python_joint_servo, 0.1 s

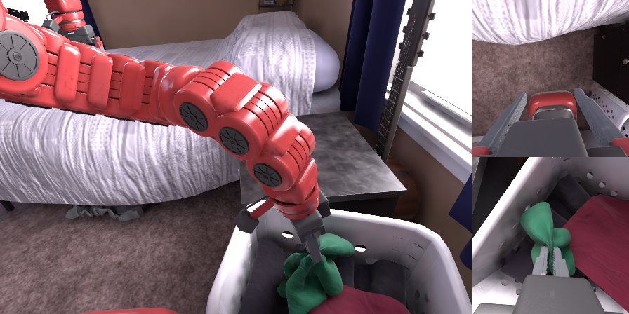R joints 109 -2 -28 28 -45 -29 -48, 119 -546 624, 4 -26 -97, -98 -19 1, 8. L joints 24 17 -36 12 -42 -39 21, 593 -25 834, 0 0 -100, 0 -100 0, 80. Torso joints 626. Camera -162 -440 1040, 82 4 -57, -2 -100 -10
right.servo_j([1.901, -0.037, -0.490, 0.489, -0.789, -0.498, -0.832])
right.gripper.move(0.008)
left.servo_j([0.417, 0.302, -0.630, 0.214, -0.729, -0.687, 0.369])
left.gripper.move(0.080)
torso.move(0.626)

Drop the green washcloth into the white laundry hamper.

right.servo_j([2.011, -0.059, -0.460, 0.451, -0.709, -0.449, -0.832])
right.gripper.move(0.005)
